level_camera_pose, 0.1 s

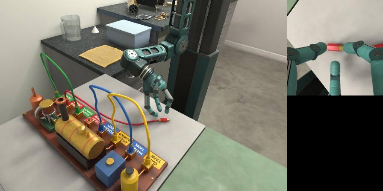R 96 523 588, 32 90 -30, -85 42 32, 34, tips 0 -25 153, 22 13 152, -22 13 152. Base. Camera 581, 3 61 80, 100 -5 0
R524631397532590470415542532034t500500500i500500500m500500500 B500500500

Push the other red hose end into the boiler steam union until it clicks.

R525633397545585471423553535034
